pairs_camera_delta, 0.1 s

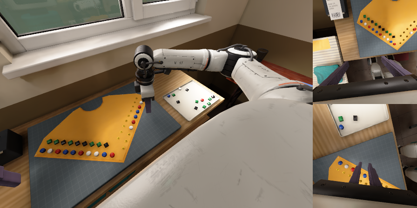R -41 19 578, 0 65 76, 16 75 -64, 25. L -346 185 212, 0 65 76, 80 -46 39, 128. Base. Camera 1322, 0 -65 -76

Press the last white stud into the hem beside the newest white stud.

R: position x=+31 y=-24 z=+21 rotation rx=+0.0 ry=+5.9 rz=+6.8 | L: position x=+0 y=+0 z=+0 | base forward=+0 left=+0 turn_left=+0.0
